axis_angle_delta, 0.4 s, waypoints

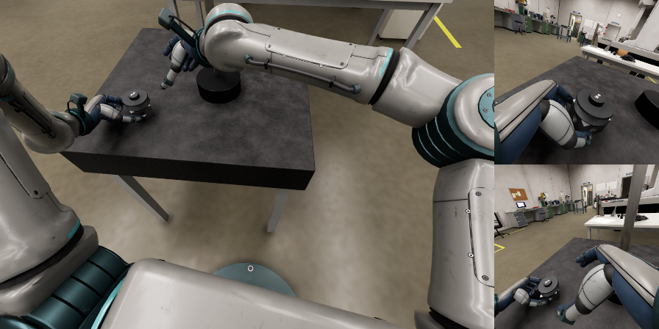R 513 297 173, -17 70 -70, 95 30 7, 88, tips 15 -4 122, 24 99 121, 7 99 123, -8 32 78, -18 32 70. L 499 452 21, 56 -57 -61, -71 -70 1, 28, tips 16 -12 122, 16 -77 123, 7 -33 70, -8 -29 64, -17 -31 56. Camera 117 16 470, 52 12 -85, 23 -97 0

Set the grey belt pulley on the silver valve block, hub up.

right position: 0.0 0.0 0.0; gripper: 8.8; thumb: 0.0 -0.1 0.0; index: 0.0 0.1 0.0; middle: 0.0 0.0 0.0; ring: 0.0 0.0 -0.1; little: 0.0 0.0 0.0
left position: 1.1 2.8 0.0; rotation: 0.37 -0.36 0.86 0.2; gripper: 1.3; thumb: 0.0 -2.2 -0.5; index: 0.3 2.4 -0.4; middle: 0.0 0.0 0.0; ring: -0.1 0.0 -0.1; little: 0.1 0.0 0.1
